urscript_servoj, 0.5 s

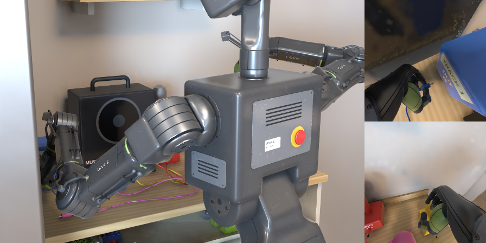R joints 133 81 -116 122 -123 82 -76, 479 -404 275, 41 15 -90, 56 -82 12, 13, tips 17 27 107, 17 67 108, 6 43 74, -10 40 66, -21 39 59. L joints 46 18 -28 79 18 -98 107, 616 200 36, 26 -47 -85, -22 -88 42, 0, tips 18 -35 106, 19 -55 108, 7 -45 62, -10 -43 55, -22 -42 51. Torso joints 459. Base. Camera -794 909 627, 73 -63 -25, -65 -76 0
servoj([2.3148, 1.4085, -2.0319, 2.1319, -2.1441, 1.4279, -1.3338]) # right
rq_move(222) # right
set_thumb([0.017, 0.027, 0.107]) # right
set_index([0.017, 0.067, 0.108]) # right
set_middle([0.006, 0.043, 0.074]) # right
set_ring([-0.010, 0.040, 0.066]) # right
set_little([-0.021, 0.039, 0.059]) # right
servoj([0.8039, 0.3130, -0.4974, 1.3863, 0.3224, -1.7188, 1.8729]) # left
rq_move(255) # left
set_thumb([0.018, -0.035, 0.106]) # left
set_index([0.019, -0.055, 0.108]) # left
set_middle([0.007, -0.045, 0.062]) # left
set_ring([-0.010, -0.043, 0.055]) # left
set_little([-0.022, -0.042, 0.051]) # left
set_torso([0.459])
set_base([0.000, 0.000, 0.0000])

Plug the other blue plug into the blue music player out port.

servoj([2.3155, 1.4089, -2.0314, 2.1333, -2.1440, 1.4290, -1.3336]) # right
rq_move(221) # right
set_index([0.018, 0.067, 0.108]) # right
set_middle([0.006, 0.044, 0.074]) # right
set_little([-0.021, 0.040, 0.059]) # right
servoj([0.8857, 0.2623, -0.5125, 1.2231, 0.3151, -1.6716, 1.8324]) # left
set_thumb([0.020, -0.050, 0.098]) # left
set_index([0.022, -0.041, 0.099]) # left
set_ring([-0.011, -0.044, 0.055]) # left
set_little([-0.021, -0.042, 0.051]) # left
set_base([0.000, 0.000, 0.0001])
